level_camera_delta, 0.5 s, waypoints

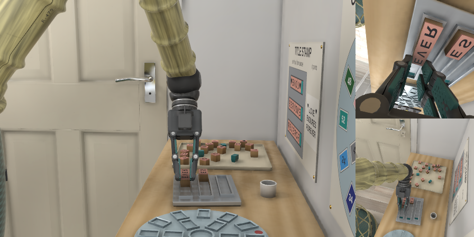R 16 299 907, 0 89 -46, 100 0 0, 21. Camera 1150, 0 18 98, 100 1 0

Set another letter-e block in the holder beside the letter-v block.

R500502500501500499514
